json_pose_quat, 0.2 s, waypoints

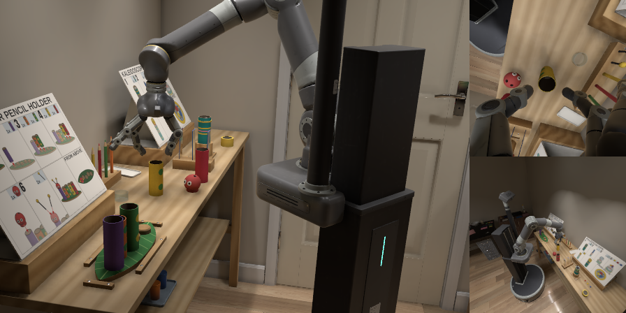R 494 270 148, 0 1 -100, 53 85 1, 56, tips 0 -40 176, 30 124 157, 0 39 178, -30 124 157. Base. Camera -850 1088 612, 73 -62 -29, -63 -77 4
{"arm": {"position": [0.494, 0.270, 0.148], "rotation": [0.001, -0.278, -0.961, -0.005], "gripper": 0.056, "thumb": [0.000, -0.040, 0.176], "index": [0.030, 0.124, 0.157], "middle": [0.000, 0.039, 0.178], "ring": [-0.030, 0.124, 0.157]}, "base": [0.000, 0.000, 0.000]}

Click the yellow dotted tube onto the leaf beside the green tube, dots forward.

{"arm": {"position": [0.494, 0.269, 0.144], "rotation": [-0.003, -0.276, -0.961, -0.007], "gripper": 0.055, "thumb": [0.000, -0.041, 0.176], "ring": [-0.030, 0.125, 0.157]}, "base": [0.001, 0.000, 0.000]}
